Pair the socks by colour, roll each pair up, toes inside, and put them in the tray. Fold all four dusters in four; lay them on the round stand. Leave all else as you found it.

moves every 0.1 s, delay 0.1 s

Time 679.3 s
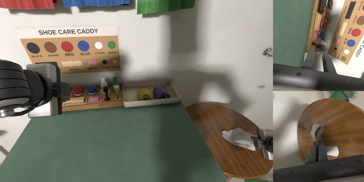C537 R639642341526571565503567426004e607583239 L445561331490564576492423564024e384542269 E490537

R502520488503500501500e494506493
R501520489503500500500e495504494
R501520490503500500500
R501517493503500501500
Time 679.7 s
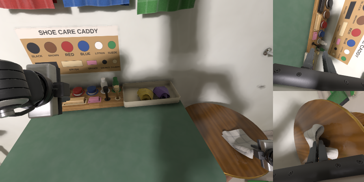C537 R640651336526568569503570429004e604586236 L445561331490564576492423564024e384542269 E490537

R501513495
R500507498501500500500
R500503499
hold
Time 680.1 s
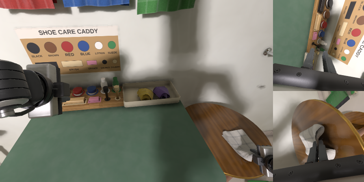C537 R640655335526566570503572431004e604586236 L445561331490564576492423564024e384542269 E490537

hold
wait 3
R503501502501500500500
R507502503503500501500
R509502504504499501500
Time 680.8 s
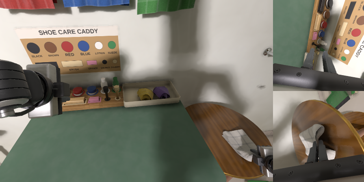C537 R641656335525566571503573432004e604586236 L445561331490564576492423564024e384542269 E490537

R509502504503498501500
R506503504503497501500
R509502501503498500500
R510501498
